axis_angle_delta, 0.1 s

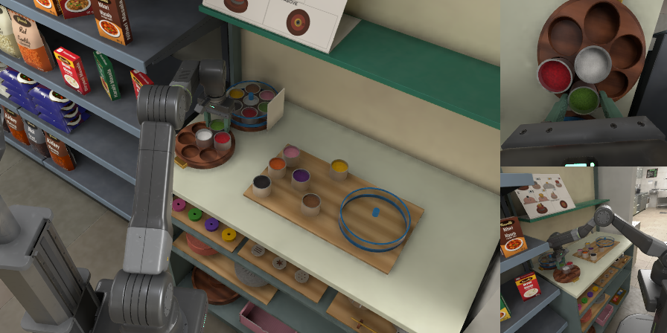R 104 697 50, 0 0 -100, -95 31 0, 58. Base. Camera 361 -458 1200, -8 65 -75, 99 12 0

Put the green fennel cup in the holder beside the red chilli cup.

position: 0.0 0.0 0.0; rotation: 0.98 -0.22 0.01 0.2; gripper: 7.0
base: 0.0 0.0 0.0
